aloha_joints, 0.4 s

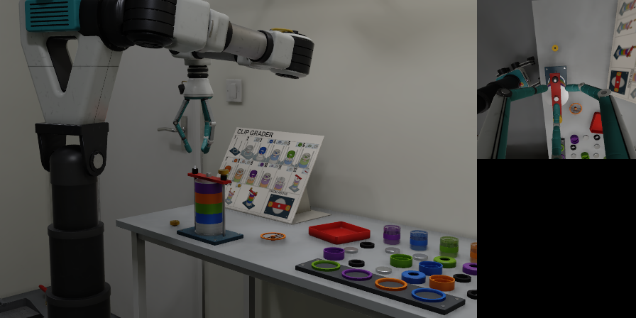R joints 77 29 -82 114 80 -96 136, 504 -26 1051, 0 -1 -100, 61 -80 0, 43, tips 0 -28 199, 25 14 200, -24 14 199. Torso joints 497. Base. Camera -1041 -951 1283, 88 45 -14, 46 -89 -1
[1.350, 0.507, -1.437, 1.991, 1.401, -1.683, 2.381, 0.25, 0.000, -0.028, 0.199, 0.025, 0.014, 0.200, -0.024, 0.014, 0.199, 0.497, 0.000, 0.000, 0.000]

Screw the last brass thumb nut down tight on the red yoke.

[1.332, 0.262, -1.542, 1.708, 1.327, -1.575, 1.795, 0.24, 0.000, -0.028, 0.199, 0.024, 0.014, 0.200, -0.024, 0.014, 0.199, 0.497, 0.000, 0.000, 0.000]
